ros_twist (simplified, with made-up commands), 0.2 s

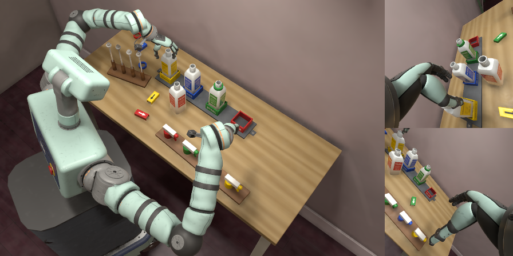R 471 -301 331, 0 0 -100, 91 42 0, 81, tips 13 -10 103, 18 89 104, 3 90 105. L 521 198 229, 0 -1 -100, -90 43 -1, 51, tips 13 -7 105, 20 -71 105, 5 -71 105. Base. Camera 75 -755 1385, 27 45 -85, 86 -51 0

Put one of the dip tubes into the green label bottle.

right_twist: {linear: {x: 0.000, y: 0.000, z: 0.000}, angular: {x: 0.00, y: 0.00, z: 0.00}}
right_gripper: {position: 0.081}
right_thumb: {thumb_x: 0.000, thumb_y: 0.000, thumb_z: 0.000}
right_index: {index_x: 0.000, index_y: 0.000, index_z: 0.000}
right_middle: {middle_x: 0.000, middle_y: 0.000, middle_z: 0.000}
left_twist: {linear: {x: -0.135, y: 0.198, z: 0.006}, angular: {x: 0.02, y: -0.01, z: 0.31}}
left_gripper: {position: 0.051}
left_thumb: {thumb_x: 0.000, thumb_y: 0.000, thumb_z: 0.000}
left_index: {index_x: 0.000, index_y: 0.000, index_z: 0.000}
left_middle: {middle_x: 0.000, middle_y: 0.000, middle_z: 0.000}
cmd_vel: {linear: {x: 0.000, y: 0.000}, angular: {z: 0.00}}
